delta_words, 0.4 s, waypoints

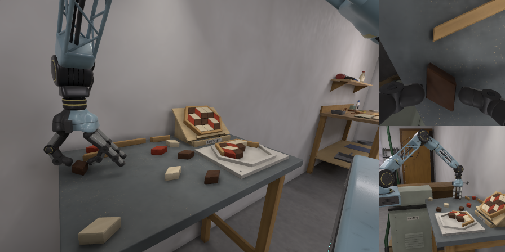R -326 270 501, 0 100 0, 97 0 24, 41, tips 0 -33 158, 30 122 159, 0 31 160, -30 124 157. Base. Camera 295, 2 24 97, 100 -7 0

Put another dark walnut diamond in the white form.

R down 1 close 9t500506500i500503498m500494500r500500500 B500500500
